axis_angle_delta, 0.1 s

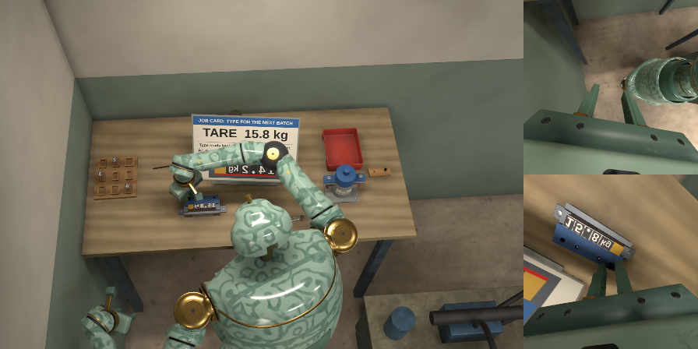R 534 71 59, 0 1 -100, -33 94 1, 17. L 258 419 45, 26 -34 -90, -75 -66 3, 41. Base. Camera -379 330 1841, 42 -26 -87, -48 -88 2

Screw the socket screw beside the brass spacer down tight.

right position: 0.0 0.0 -0.3
left position: 0.0 0.0 0.0
base: 0.0 0.0 0.0
